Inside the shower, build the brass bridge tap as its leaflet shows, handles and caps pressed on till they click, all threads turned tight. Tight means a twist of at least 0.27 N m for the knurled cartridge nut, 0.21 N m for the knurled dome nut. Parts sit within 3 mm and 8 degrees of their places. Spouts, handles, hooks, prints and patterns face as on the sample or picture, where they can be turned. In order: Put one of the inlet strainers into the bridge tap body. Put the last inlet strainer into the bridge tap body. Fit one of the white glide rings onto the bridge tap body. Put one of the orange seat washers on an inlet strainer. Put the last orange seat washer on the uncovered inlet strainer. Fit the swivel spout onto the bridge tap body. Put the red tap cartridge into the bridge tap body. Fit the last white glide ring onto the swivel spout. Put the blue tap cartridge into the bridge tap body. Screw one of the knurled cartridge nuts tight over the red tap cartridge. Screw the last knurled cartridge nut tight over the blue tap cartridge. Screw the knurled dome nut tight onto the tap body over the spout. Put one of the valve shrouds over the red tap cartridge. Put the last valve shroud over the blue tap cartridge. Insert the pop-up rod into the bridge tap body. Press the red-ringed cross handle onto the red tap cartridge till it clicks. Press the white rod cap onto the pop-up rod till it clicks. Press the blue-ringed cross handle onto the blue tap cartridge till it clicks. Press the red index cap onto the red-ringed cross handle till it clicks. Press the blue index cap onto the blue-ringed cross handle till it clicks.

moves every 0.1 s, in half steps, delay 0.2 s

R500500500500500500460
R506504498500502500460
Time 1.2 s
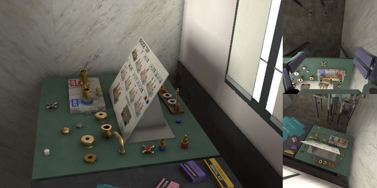C527 R339589550500600500475500597120e260571555

R516508495500506500460e504490498
R534520489500512500460e512474495
R555530482500520500460e532480507
R571540477500528500460e555494524
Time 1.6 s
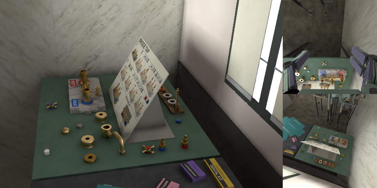C527 R341591550500600500478500598103e260571555

R585548472500532500460
R591552470500534498460
R593552470500534498462
R593550470500534498500e591512528
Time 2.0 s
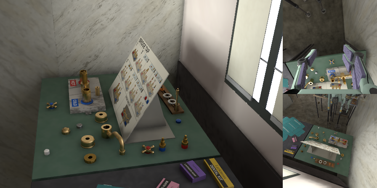C527 R357600545499600500498500600066e271568559

R595550468500534498500e593510522
R593550470500534498500e593514516
R591550470500534498500
R593552470500534498500
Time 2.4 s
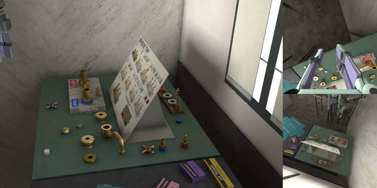C527 R376610538499600500523500597032e291571565

R591550470500534498500
R591552472500534498500e594526496
R593554470500534498500e593524490
R591554472500532498500e591528486
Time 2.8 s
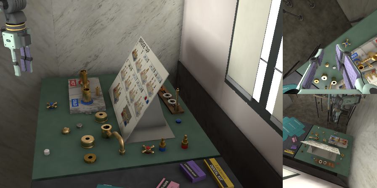C527 R395621532499600500546501589033e311576567

R591552472500534498500e589532482
R593554472500536498500e587534478
R589556472500534498500e581534474
R591558470500534498500e581534468
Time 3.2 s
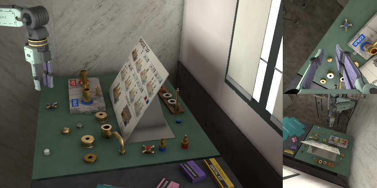C527 R414632526499600500567501575033e331582563

R589558472500534498500e578536463
R587558474500534498500e572536461
R579558477500530496500
R561548483502524496500
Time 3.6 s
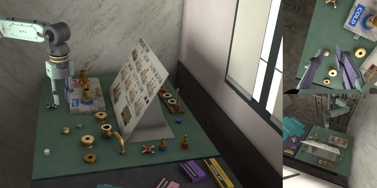C527 R433644519499600500583501556033e349589556

R541538488502518498500
R520530495500510498500
R508524500
R502516500
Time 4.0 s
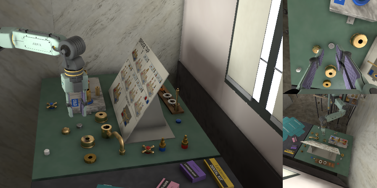C527 R444654516499600500591501542033e360595549

R500508500
hold
hold
hold
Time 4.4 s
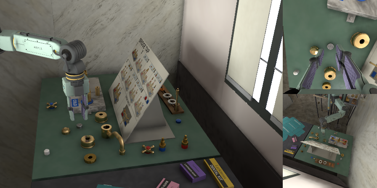C527 R445657516500600500591500541033e361597549

R500506500
R502518502
R502532504e502512500
R502542504e502516500
R500538504e502514500
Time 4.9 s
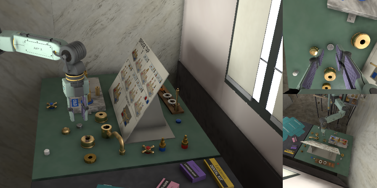C527 R445658516500600500591500541033e361598549

R500526502
hold
R500504500
hold
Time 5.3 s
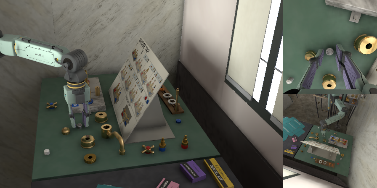C527 R445666517500600500591500541033e361601549

R500500500500500500484
hold
hold
hold
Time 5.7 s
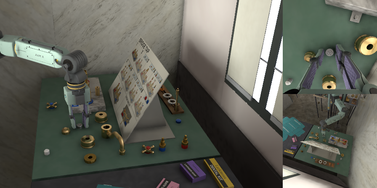C527 R445666517500600500591500541029e361601549

hold
hold
R500500500500500500494
hold
hold
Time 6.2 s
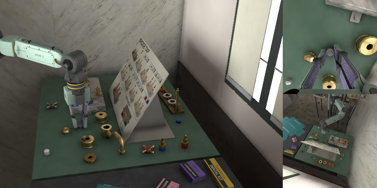C527 R445666517500600500591500541020e361601549

hold
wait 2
R500492500
R498482498
R490470496
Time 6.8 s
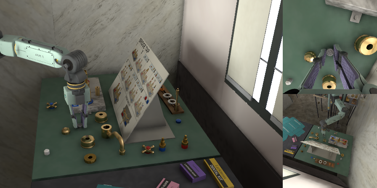C527 R445666517500600500591500541020e361601549

R480462491
R463448484500500502500
R445440478e471462519
R431434473e461460524
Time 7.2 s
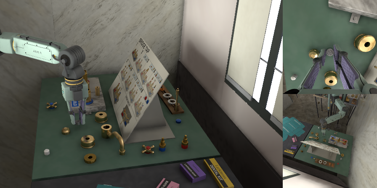C527 R443660516501600500591499541020e359599550

R425432471e457460524
R423434471e457462522
R421434469e459464518
R419434468e459466516
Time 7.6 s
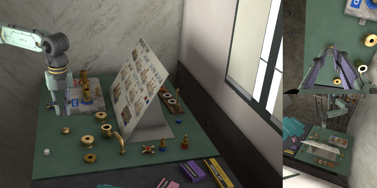C527 R430647510501600500591499541020e351591555

R423436469e461464512
R431444473e468468509
R439450475e470470507
R455464482e478480505
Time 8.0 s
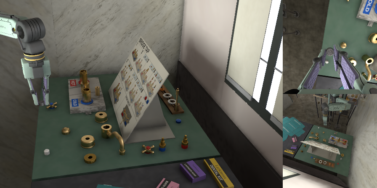C527 R414634504500600500591499541020e343583559

R472476489
R488490493
hold
R500500500
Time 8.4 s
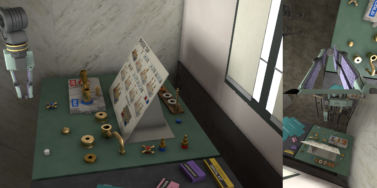C527 R404626500500600500591500541020e338579560

hold
hold
B505501500
B515502500
B526503500
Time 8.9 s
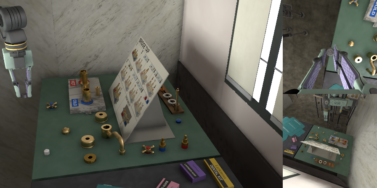C527 R404625500499600500591500541020e338579560

B537504500
B547506500
B555507499
B561508499
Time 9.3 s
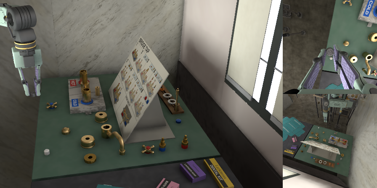C527 R412625503500600500591500541020e346579563

B565508499
B567509500
B568509500
B570509500
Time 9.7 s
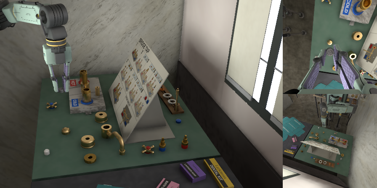C527 R436625512500600500591500541020e370579572

B567508499
B561508499
B555507500
B548506500
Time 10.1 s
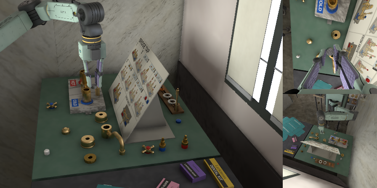C527 R463626523499600500591501541020e397579583

B540505500
B530504500
B520503500
B509501500
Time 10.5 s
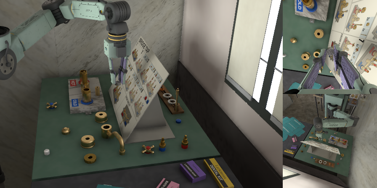C527 R482626530499600500591501541020e417579590

hold
hold
hold
hold
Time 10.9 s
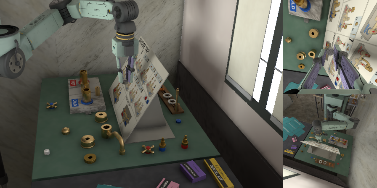C527 R487625532499600500591501541020e422579592

hold
hold
R494496508
R485492519
R470484539
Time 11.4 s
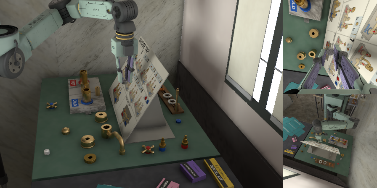C527 R487625532500600500591500541020e421579592

R458478556
R447476572e419500526
R440478583e399484522
R436482587e389478515
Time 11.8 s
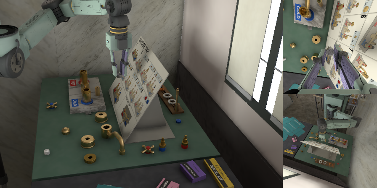C527 R480622541500600500591500541020e413580596

R436488587e397494512
R436496587e399508510
R436500587500502500500e396494497
R436504587e400494492
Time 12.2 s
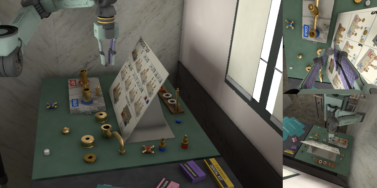C527 R467618560500600500591500541020e391578600

R436506589e406504490
R436516589502500502500e411500484
R436524585e417502480
R440532581e427520485
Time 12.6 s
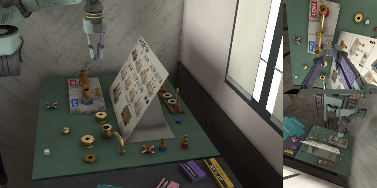C527 R454619578500600499592500540020e370578599

R442544580e434540489
R447554572e444546492
R453558562502502500500e452540490
R468550545
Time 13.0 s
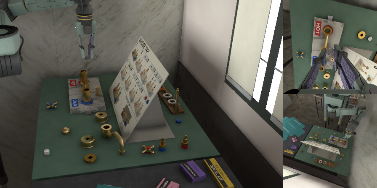C527 R441627595500600499592500540020e354582596

R481542525
R492532510
R498526504
R502514500
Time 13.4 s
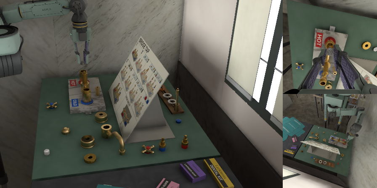C527 R435637603500600500592500539020e347590595

hold
hold
hold
R500508498
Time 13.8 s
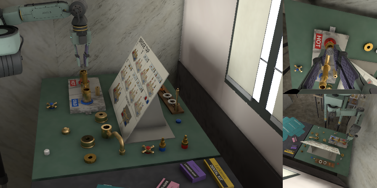C527 R435640604500600501592500539020e346592595

R500518498
R502524498
R502524500
R500520500
R500516500e498506500
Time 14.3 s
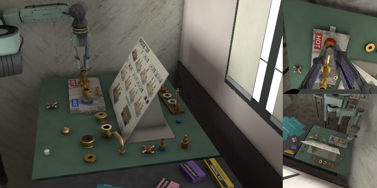C527 R435643603500600500592500539020e346594595

R500510500e500500500
Re500498500
hold
hold
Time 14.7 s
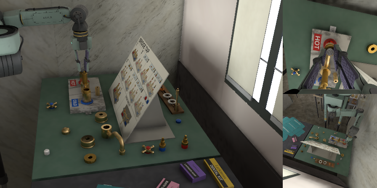C527 R435646603500600500592500539020e346595595

R500500500498500500511
hold
R500500500500500500500
hold
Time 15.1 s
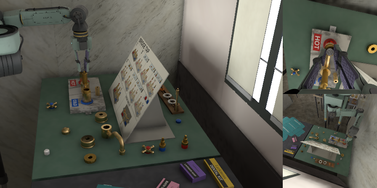C527 R435647603500600500592500539021e346595595

hold
hold
R500490500
R502482502
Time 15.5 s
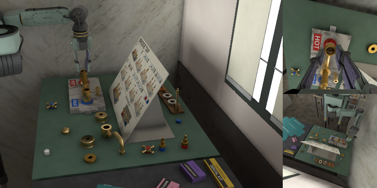C527 R435647603500600500592500539031e346595595

R516478507500496500503
R531480513500492500500
R557488525500486500500e555484520
R577496533500482500500e577484525
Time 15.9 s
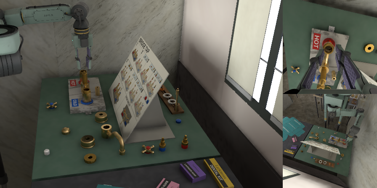C527 R438643604500600500591500541033e347594596

R594504540500480500500e595492528
R600512542500478500500e599498524
R600522542502478498500e597502518
R602526543502476498500
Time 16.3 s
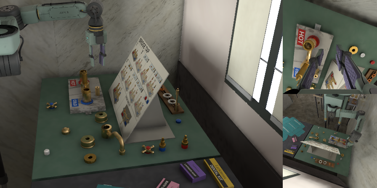C527 R454642611499600499585501552034e363591601

R601530532502476500500
R603532521502478500500
R602536504502478498500e596514496
R590538494502480498500e582514492
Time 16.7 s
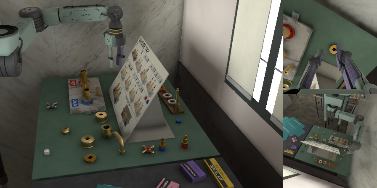C527 R475648619499600499575501566034e384593603

R565538489502484498500e556514492
R540538490502488498500
R518532495
R506526498
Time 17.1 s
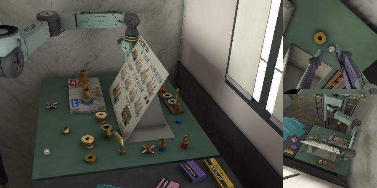C527 R491655617499600500566501575034e402596602

R500514500
hold
hold
R500514500500486500500
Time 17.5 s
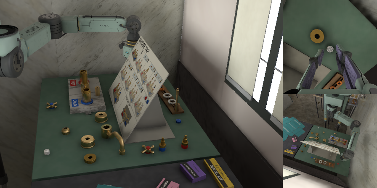C527 R493660617500600500565500576034e404599602

R502526500500472500500
R502532500498474500500
R500526500500484500500
R498518500500492500500
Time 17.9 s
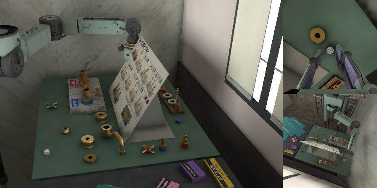C527 R493663617500600500555500583034e404601602

hold
R500500500
R502498500500500500482
hold
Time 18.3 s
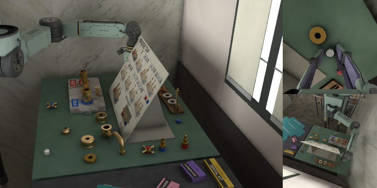C527 R493666617500600500551500586034e404603602

R500500500
hold
hold
hold
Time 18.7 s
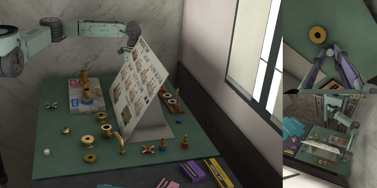C527 R493666617500600500551500586021e404603602

R500500500500500500494
hold
hold
hold
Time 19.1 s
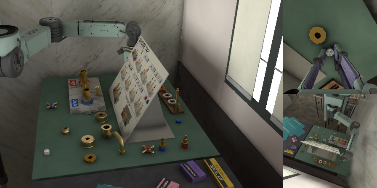C527 R493666617500600500551500586020e404603602

hold
R500490500
R502480500500502500500
R504462506500506500500e506476498
R503448514500510500500e506466496
R503426522500514500500e506458494
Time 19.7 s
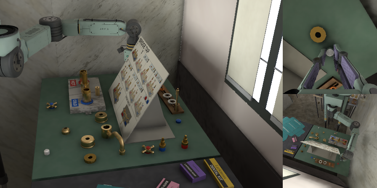C527 R493663617500600500552500586020e404602602

R499412522500518500500
R488402507500520500500
R471412487500520500500
R452424464500522500500e448460504
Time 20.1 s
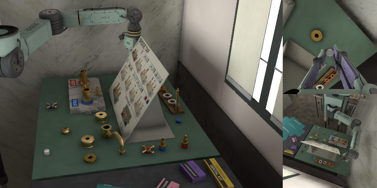C527 R493647621500600500561500579020e405594601

R438440443500522502500e436464503
R431456429500522502500e428474503
R431470423498522502500e430482501
R433480419498520502500
